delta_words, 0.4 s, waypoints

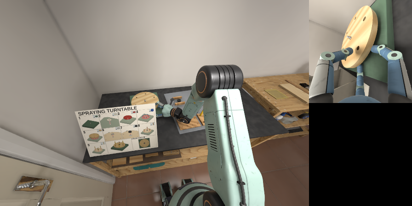R 10 621 509, -75 36 56, 29 93 -21, 54, tips 0 -30 147, 34 18 148, -34 18 148. Base. Camera 692, 0 74 67, 100 0 0

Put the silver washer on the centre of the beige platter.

R right 23 up 5 near 17 tipaway 0 close 11t500500500i492496498m508497499 B500500500
